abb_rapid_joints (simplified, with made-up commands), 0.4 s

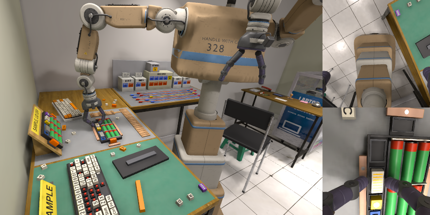R joints -4 91 -84 87 -6 12 -26, 11 -591 30, -7 14 -99, -42 89 16, 22, tips 0 -19 145, 0 19 146. L joints 120 -13 -91 90 -81 29 -75, 283 -27 380, 0 0 -100, 0 -100 0, 126, tips 0 75 146, 0 -74 147. Torso joints 638. Base. Camera 827 -379 482, -91 14 -38, 10 99 11
T_ROB_R: MoveAbsJ [-3.6,91.3,-83.8,87.0,-6.5,12.1,-26.0], v10, fine, tool0;
T_ROB_R: g_MoveTo 21.9;
T_ROB_R: Set_thumb [0.0,-19.3,145.1];
T_ROB_R: Set_index [0.0,19.2,146.0];
T_ROB_L: MoveAbsJ [120.2,-13.3,-91.1,89.8,-81.3,29.2,-74.9], v10, fine, tool0;
T_ROB_L: g_MoveTo 126.1;
T_ROB_L: Set_thumb [0.0,74.6,146.0];
T_ROB_L: Set_index [0.0,-74.0,146.6];
Set_torso [638.1];
Set_base [0.0,0.0,0.0];

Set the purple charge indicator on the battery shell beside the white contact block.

T_ROB_R: MoveAbsJ [-2.8,96.0,-82.5,94.6,-8.4,9.2,-25.1], v80, fine, tool0;
T_ROB_R: g_MoveTo 24.1;
T_ROB_R: Set_thumb [0.0,-20.9,146.3];
T_ROB_R: Set_index [0.0,19.8,146.1];
T_ROB_L: MoveAbsJ [120.2,-13.2,-91.1,89.9,-81.3,29.2,-74.9], v10, fine, tool0;
Set_base [0.0,-0.1,0.0];
